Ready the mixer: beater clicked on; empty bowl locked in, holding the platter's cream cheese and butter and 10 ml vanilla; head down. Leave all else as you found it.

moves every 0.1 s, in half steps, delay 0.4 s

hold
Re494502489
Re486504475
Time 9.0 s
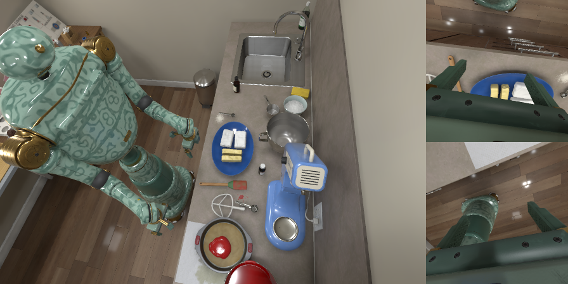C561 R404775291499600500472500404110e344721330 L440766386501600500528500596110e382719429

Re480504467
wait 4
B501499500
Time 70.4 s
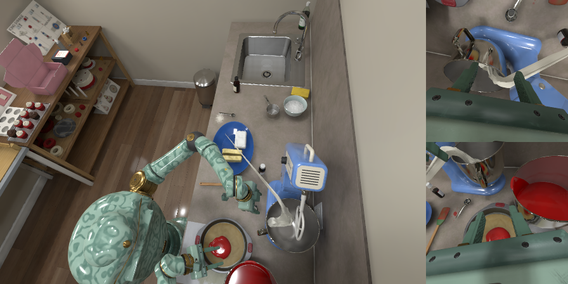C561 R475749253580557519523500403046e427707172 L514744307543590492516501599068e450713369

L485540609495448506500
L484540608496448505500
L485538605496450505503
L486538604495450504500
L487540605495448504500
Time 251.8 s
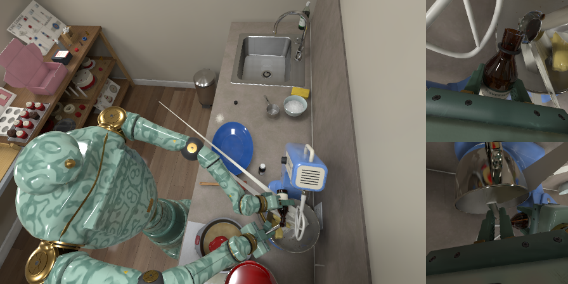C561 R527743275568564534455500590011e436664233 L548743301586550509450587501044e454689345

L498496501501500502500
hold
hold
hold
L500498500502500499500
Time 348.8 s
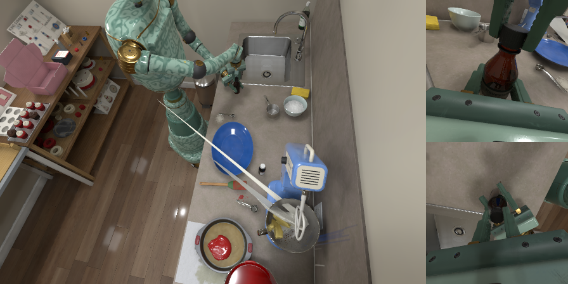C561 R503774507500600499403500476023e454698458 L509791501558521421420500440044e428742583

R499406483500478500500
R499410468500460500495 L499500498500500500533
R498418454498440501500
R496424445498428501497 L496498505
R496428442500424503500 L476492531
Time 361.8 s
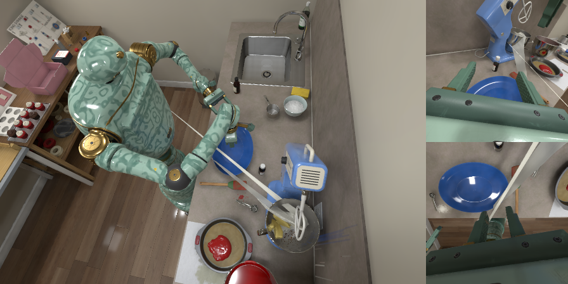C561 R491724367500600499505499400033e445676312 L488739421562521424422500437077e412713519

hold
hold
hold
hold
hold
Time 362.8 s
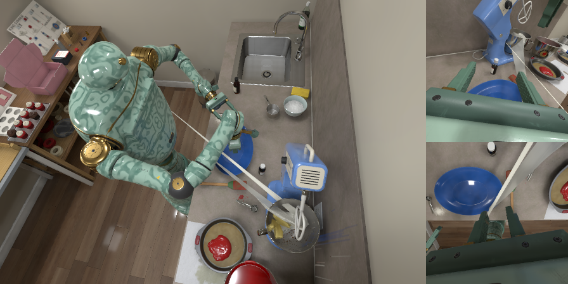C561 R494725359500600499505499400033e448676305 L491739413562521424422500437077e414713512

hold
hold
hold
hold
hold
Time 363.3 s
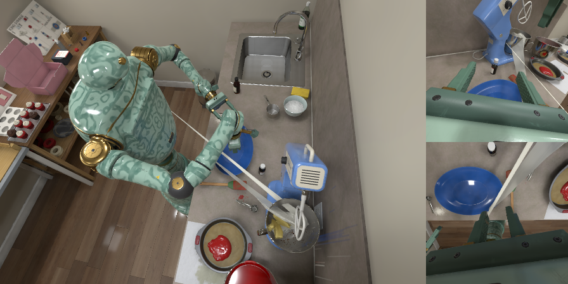C561 R494725360500600499505499400033e448676306 L490739414562521424422500437077e414713512

R514486489482482496500 L505540481514498512478
R530472480462464494500 L512582466528496524460
R539466475453456491500 L518600464536496530460
R540466477453454491500 L515602463537496532466e588504453
R539462475453454491500 L510598464536498530500e575514443
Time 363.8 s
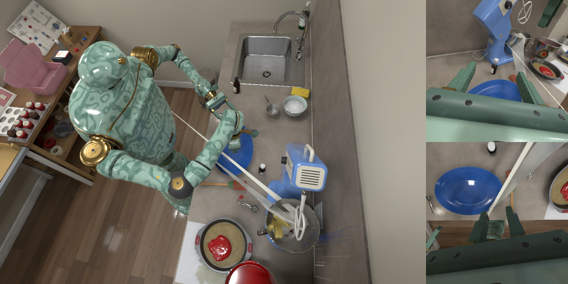C561 R495724359502600495509494401033e449675307 L491742412561525425423500437074e418713512

R537462476454456490500 L506596465535498529492e563520437
R539462478453456488500 L505590474527498522500
R541462481453456491500 L504586482518498517500
R541460481453454491500 L502584493510498510500
R541460481454454490500 L499574498
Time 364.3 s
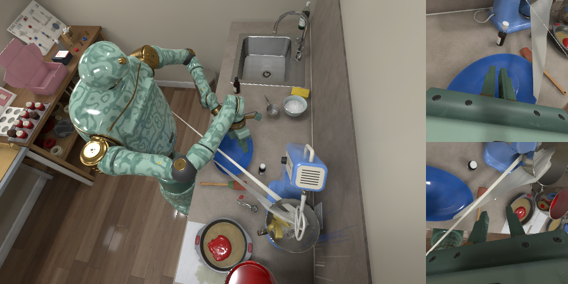C561 R506714353519589458545454423033e452667318 L495769403552562441425500434000e438716499

R539460482454456490500 L497544500
R541460484454456490500 L497516500
R540460487454456490500
R543458487452454489500
R549452488449450489500
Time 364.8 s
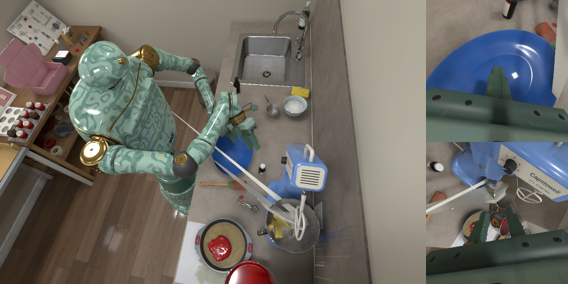C561 R517704348548563439562427472033e452668320 L495789400547571447426500433000e441722489

R551450488443446488500
R553450487446446488500
R553456487453452491500
R550462487462464494500
R549468488474474495500
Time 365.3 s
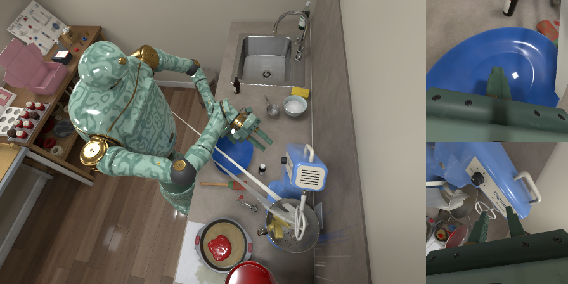C561 R530693344579530446553423535033e450666312 L495789400547571447426500433000e441722489

R558474483486484495500e497472502
R564476479e503480518
R543484484500498500500e505490516
R516492495e502498506
R500498497
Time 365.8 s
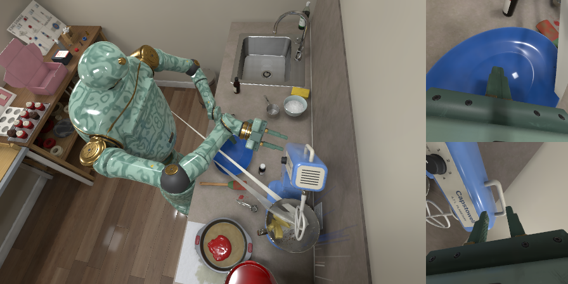C561 R544684341593512466533436570033e448657306 L495789400547571447426500433000e441722489

hold
hold
hold
hold
hold
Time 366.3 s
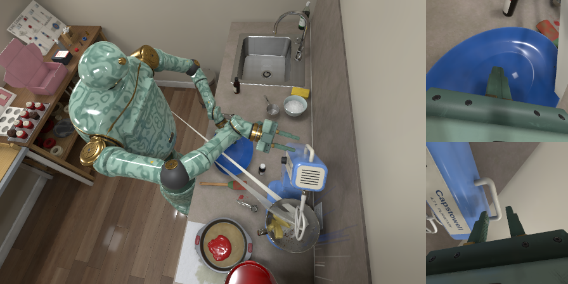C561 R549682339594511467533437570033e448656308 L495789400547571447426500433000e441722489

hold
hold
hold
hold
hold
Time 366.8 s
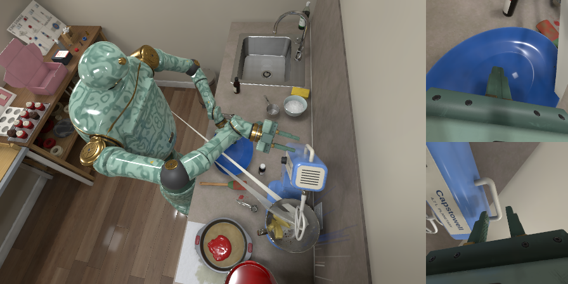C561 R550682339594512467533436570033e448656308 L495789400547571447426500433000e441722489

hold
R520506493499500498496 L500514500
R540512487 L498530501
R549514482 L498538501
R548508484 L498538501
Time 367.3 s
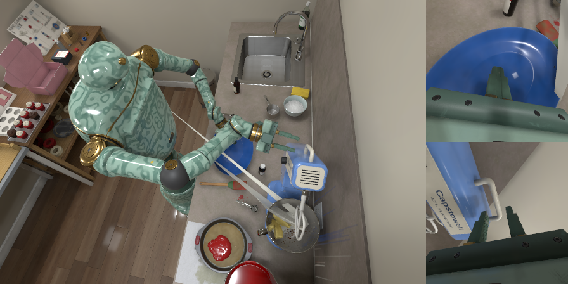C561 R550682339594512467533436570033e448656308 L495789400547571447426500433000e441722489

R543504484 L497530500
R537502486 L498522501502500499500
R524500492 L498518501
L498514501
L498508501
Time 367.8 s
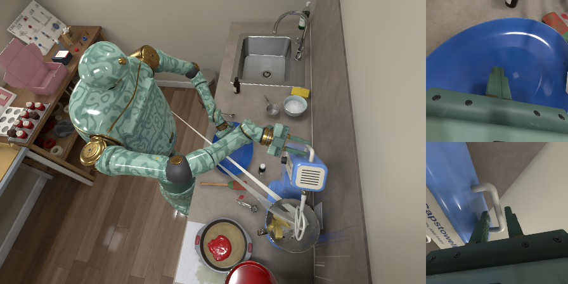C561 R561685334594511466533437570029e451661315 L495798400547571447426500433000e439725486

hold
hold
hold
R500500500500500500494
hold
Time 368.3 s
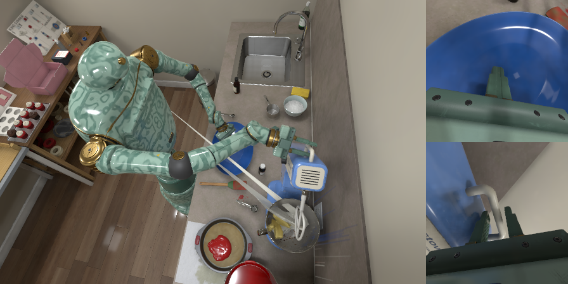C561 R564685333594511467532437570029e451662317 L495800400548570447426501433000e439726484

R500500500500500500494
hold
R502500499500500500494
hold
R500502497501500502496
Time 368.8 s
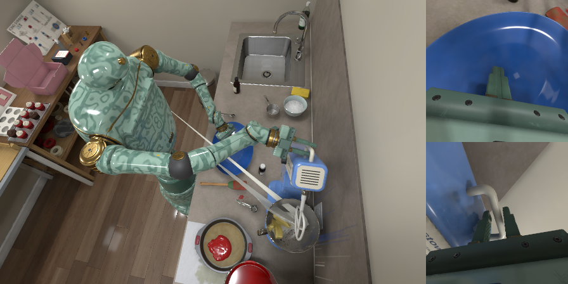C561 R564685333594511467532437570017e451662317 L495800400548570447426500433000e439726484

hold
R500502497500500500496
hold
R500502497500500500504
hold
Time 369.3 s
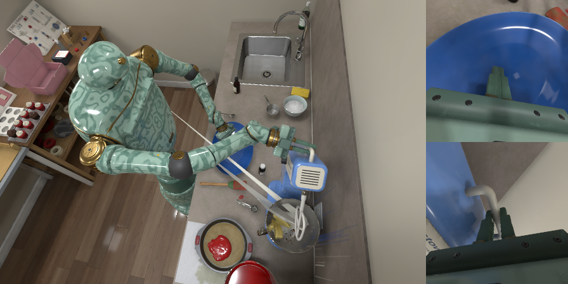C561 R564685334594511467532436570013e452662317 L495800400548570447426500433000e439726484

hold
hold
hold
R499502488503500500500
R496502478507500500500
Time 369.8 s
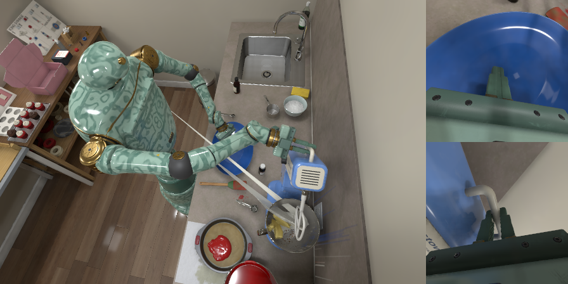C561 R564685334594511467532436570013e451662317 L495800400548570447426500433000e439726484

R492502463513500497500
R491502452518500497500e491490462
R489504443520502497500
R487506440522502496500
R487508440522502496500
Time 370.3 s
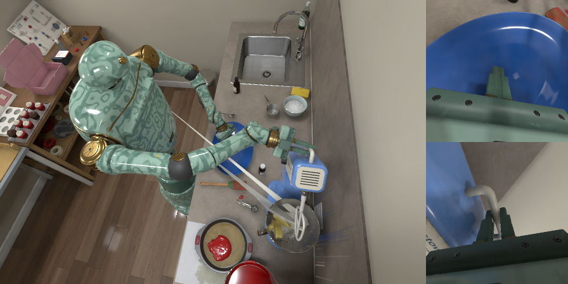C561 R564685332594511468531433568013e451662314 L495800400548570447426500433000e439726484

R486510443522502496500
R486512445520502497500
R487512450518502497500
R488512458516502498500
R490508467513502497500
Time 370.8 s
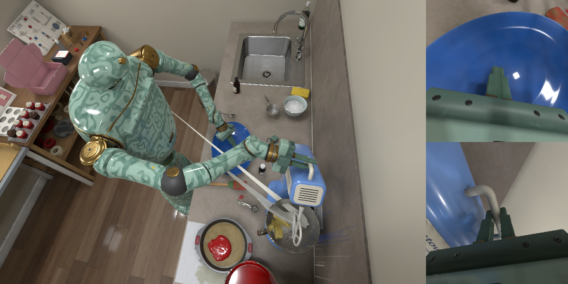C561 R561687317595514470528420553013e447661302 L495800400548570447426500433000e439726484

R493504480
hold
hold
R494500489503500498500
R493504480506500498500
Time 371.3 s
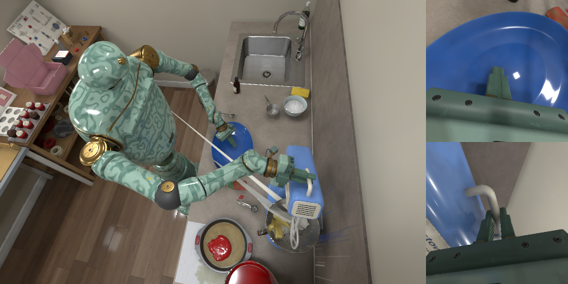C561 R559690308595515472526413541013e443664294 L495800400548570447426500433000e439726485

R492504483506500498500
hold
hold
hold
R494500489503502500500
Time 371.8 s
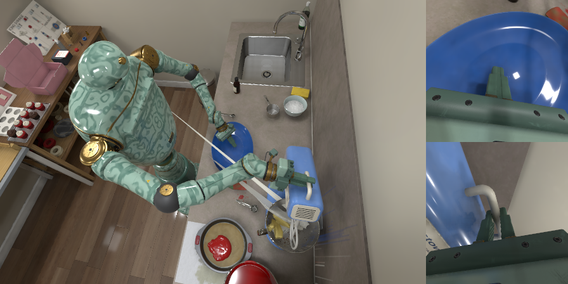C561 R559691305595516473525411537013e442665292 L495800400548570447426500433000e439726485

R493504480506502498500
R492504483506502498500
hold
hold
hold
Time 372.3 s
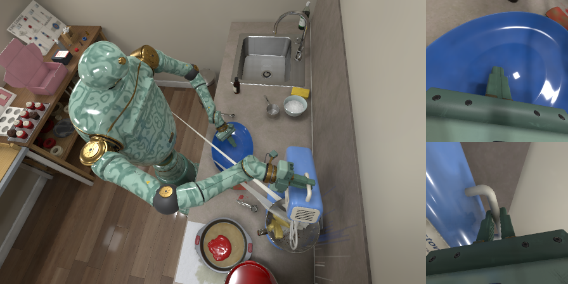C561 R558692303595516473525410535013e441666291 L495800400548570447426500433000e439726484

R494502489504500499500
R493506480508500497500e494498489
R492504483e496498491
R494500492e495498494
R496496498498502501500e499500498
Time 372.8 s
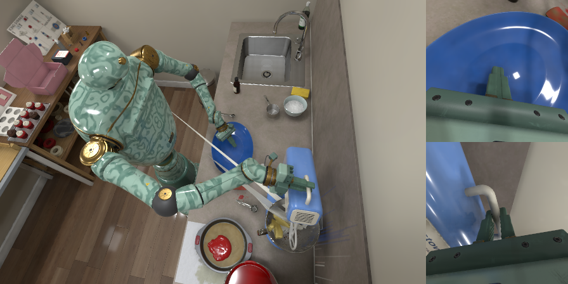C561 R558692302595516474525409533013e441666290 L495800400548570447426500433000e439726484

hold
hold
R494500489503500498500
R491506482508500497500
R492504483
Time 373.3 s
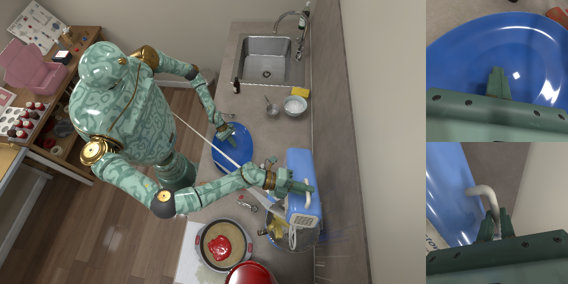C561 R558694299595517474524408529013e440666289 L495800400548570447426500433000e439726485

hold
hold
hold
R494502489504502499500
R491506482509502498500
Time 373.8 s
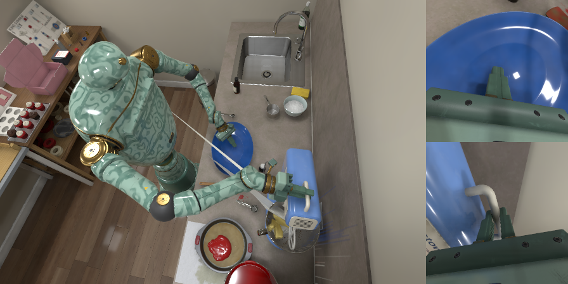C561 R557695297595516475523406526013e439668287 L495800400548570447426500433000e439726485

R492506483
R493500490
hold
hold
R493502488504500499500
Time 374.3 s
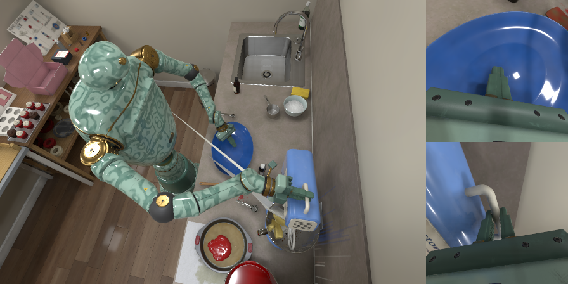C561 R557696295595517475522405522013e438669286 L495800400548570447426500433000e439726485

R491508479509500498500
R491506482
hold
R494498495500502500500
hold
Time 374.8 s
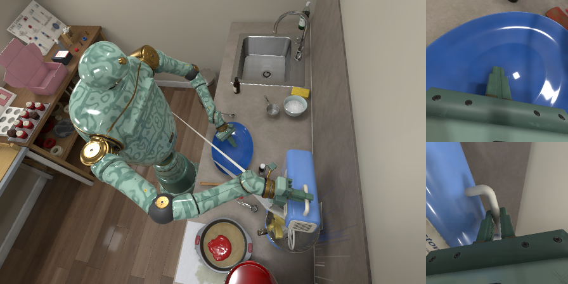C561 R556698293596517476522404519013e437670285 L495800400548570447426500433000e439726485

hold
R492504486504502499500
R491508479509502498500
R490508480
hold
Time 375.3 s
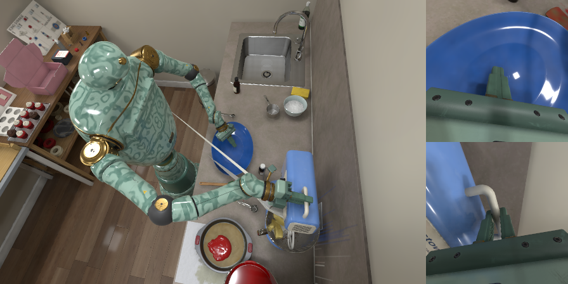C561 R556698292596517476521404518013e437670284 L495800400548570447426500433000e439726485

hold
R494496495
R494496495500502500500
R492502489503502498500
R491508482508502497500
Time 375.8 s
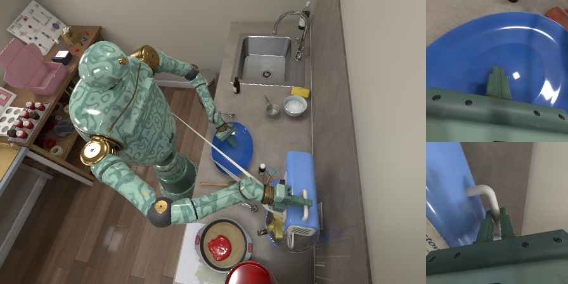C561 R556700290596517477521403514013e436672283 L495800400548570447426500433000e439726485

R492506483506502498500
R493500490
hold
hold
hold
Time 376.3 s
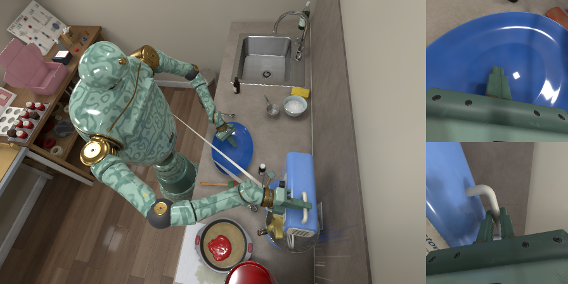C561 R555702288596517478520402510013e435674282 L495800400548570447426500433000e439726485

R493500490502502499500
R491506484506502498500
R490510480509502498500
R491512479509502498500
R490510480509502498500
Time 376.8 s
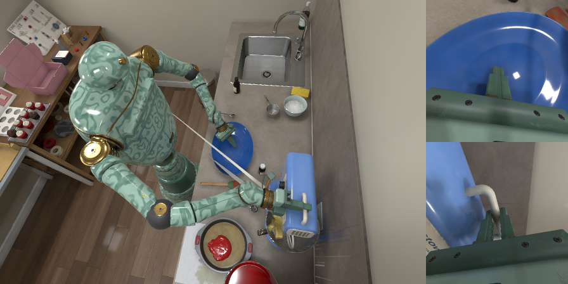C561 R555703287596517478520402509013e435674282 L495800400548570447426500433000e439726485

R490510480509502498500
hold
R492502489
hold
hold
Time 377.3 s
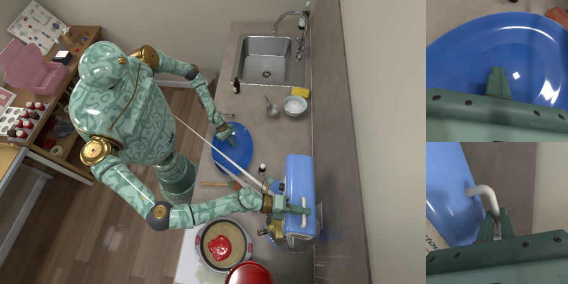C561 R555706284596517479518402502013e433677281 L495800400548570447426500433000e439726485

R492502489504502499500
R491508484506502498500
R491510482509502498500
R490512480509502498500
R490514480509502498500
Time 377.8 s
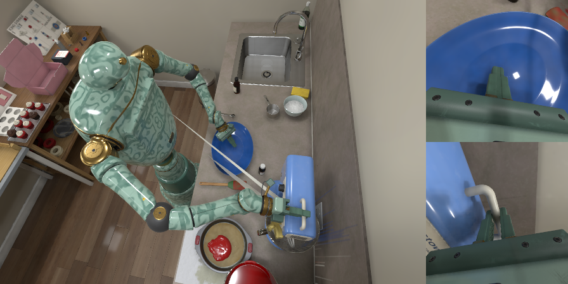C561 R554707283596517480518402500013e433678280 L495800400548570447426500433000e439726485

R490514477509502498500
R490514480e492500493
hold
R491512482
hold
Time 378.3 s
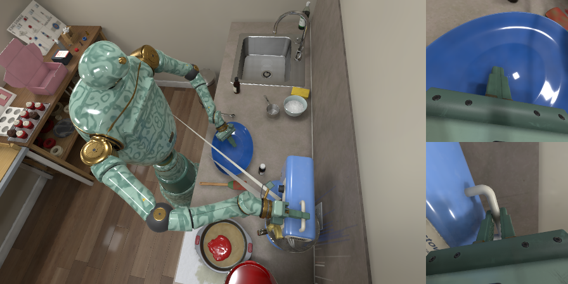C561 R554708281597516481516401496013e432680280 L495800400548570447426500433000e439726484

hold
hold
hold
hold
hold
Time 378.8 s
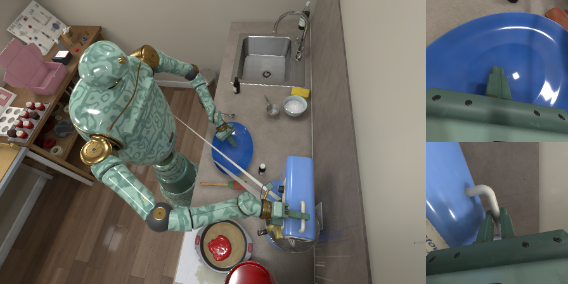C561 R554709281597516481515401496013e432680280 L495800400548570447426500433000e439727484

R492502489502504503490
R492498493498504504517
R494496495
hold
hold
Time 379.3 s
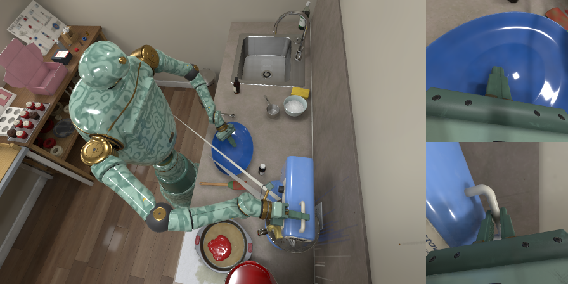C561 R554709281597517481516401496013e432679280 L495800400548570447426500433000e439726484

R498498504
R475494507
R449490509 L499504498
R433488514 L499482498
R429486519 L498458501
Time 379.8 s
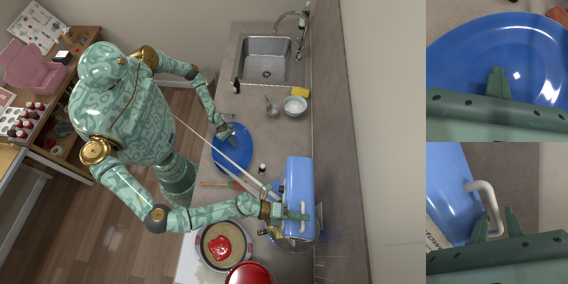C561 R553708280596517480517402496030e431678279 L495800400548570447426500433000e439726485

R428482525 L500438507
R426480531 L500432513500500500510e505470534
R424478538 L498428527500500500509e501464544
R420476541 L496426541500500500506
R419476542e460492478 L497422555
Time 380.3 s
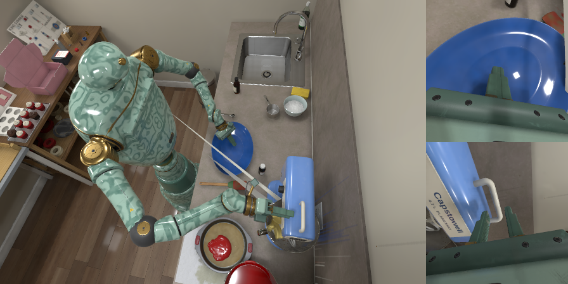C561 R536705285596518479517402496030e419676268 L495792401548571448426501433000e440723488

R425478540e465490481 L497420565498500501509
R452486526 L498416570
R480494510 L496416571500500500508
L498414570
R502500499 L497420562
